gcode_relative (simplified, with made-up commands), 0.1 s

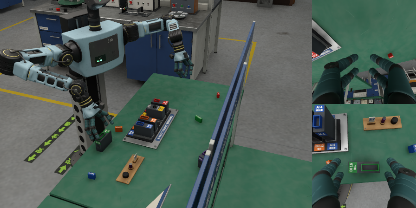R 438 -303 97, 43 14 -89, 31 -95 0, 102, tips 19 -60 131, 19 59 131, -19 59 131, -19 -59 131. L 453 297 161, 40 -4 -91, 10 99 0, 25, tips 19 21 131, 19 -20 131, -19 -20 131, -19 20 131. Base. Camera 1375 -932 939, -58 61 -54, 73 68 -1

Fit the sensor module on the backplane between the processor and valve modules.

T1 G91 G1 X0.3 Y-0.3 Z-7.3 A0.0 B0.0 C0.0 S102.7
T2 G91 G1 X0.0 Y0.0 Z0.0 A0.0 B0.0 C0.0 S25.7
